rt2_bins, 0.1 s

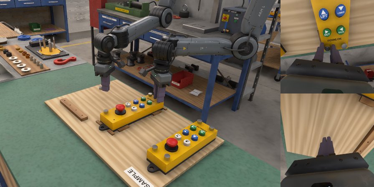R 538 -91 70, -1 1 -100, 77 63 0, 2. L 374 92 73, 0 0 -100, -15 -99 0, 24. Base. Camera 911 820 565, -46 -75 -47, -87 50 5

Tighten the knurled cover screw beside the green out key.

0 128 128 128 128 128 128 255 128 128 128 128 128 129 254 128 128 128
